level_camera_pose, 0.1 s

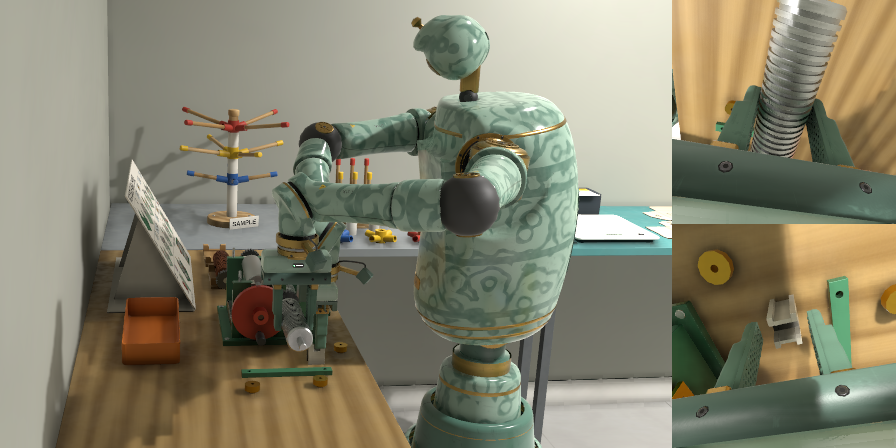R -3 656 1685, 0 100 0, 18 0 -98, 42. L -45 538 1447, -1 100 0, -98 0 -18, 41. Base. Camera 708, 1 25 97, 100 -5 0
R499664671500600500518500402042 L489635612499600500402500482041 B500500500

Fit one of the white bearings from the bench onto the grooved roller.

R499668671499600500517500402042 L489634612499600500402499482027
